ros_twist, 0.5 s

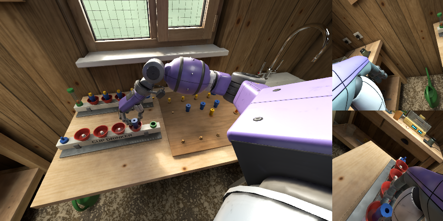R 470 -183 106, 0 0 -100, 45 90 0, 18, tips 14 28 124, 24 61 125, 6 61 125, -10 43 56. L 399 361 341, 0 0 -100, -100 0 0, 96, tips 15 12 123, 21 -106 124, 4 -106 125, -13 -107 122. Base. Head -44 44. Camera 146 -57 475, 52 -50 -70, -69 -72 0

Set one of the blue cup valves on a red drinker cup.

right_twist: {linear: {x: 0.000, y: 0.002, z: 0.001}, angular: {x: 0.00, y: 0.00, z: 0.00}}
right_gripper: {position: 0.021}
right_thumb: {thumb_x: -0.001, thumb_y: -0.035, thumb_z: 0.010}
right_index: {index_x: 0.004, index_y: 0.020, index_z: 0.006}
right_middle: {middle_x: 0.000, middle_y: 0.013, middle_z: 0.003}
right_ring: {ring_x: 0.000, ring_y: 0.000, ring_z: 0.000}
left_twist: {linear: {x: 0.000, y: 0.000, z: 0.000}, angular: {x: 0.00, y: 0.00, z: 0.00}}
left_gripper: {position: 0.096}
left_thumb: {thumb_x: 0.000, thumb_y: 0.000, thumb_z: 0.000}
left_index: {index_x: 0.000, index_y: 0.000, index_z: 0.000}
left_middle: {middle_x: 0.000, middle_y: 0.000, middle_z: 0.000}
left_ring: {ring_x: 0.000, ring_y: 0.000, ring_z: 0.000}
cmd_vel: {linear: {x: 0.000, y: 0.000}, angular: {z: 0.000}}
head: {pan: 0.00, tilt: 0.00}
